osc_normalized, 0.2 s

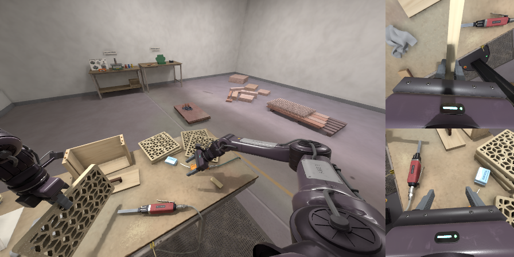R 564 -249 126, 32 67 -67, 92 -39 6, 78. L 522 236 275, -6 -9 -99, -56 -82 11, 18. Base. Camera 134 -43 730, 72 -39 -57, -48 -88 0

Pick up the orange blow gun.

[0.086, -0.330, -0.072, -0.139, 0.096, 0.034, -0.42, 0.000, -0.002, 0.000, 0.000, 0.000, 0.000, 1.00, 0.000, 0.000, 0.000]
